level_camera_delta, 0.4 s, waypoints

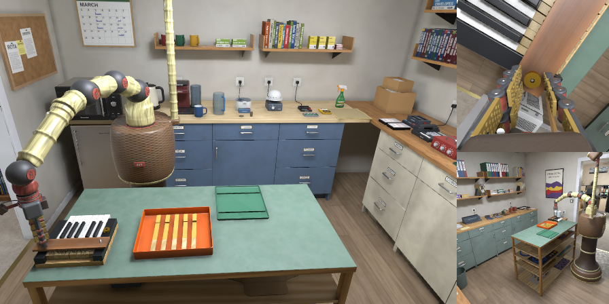R -662 761 843, 0 100 1, 62 1 -79, 32. Base. Camera 853, 1 42 91, 100 -2 0

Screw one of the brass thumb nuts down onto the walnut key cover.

R500499500500463500486 B500500500
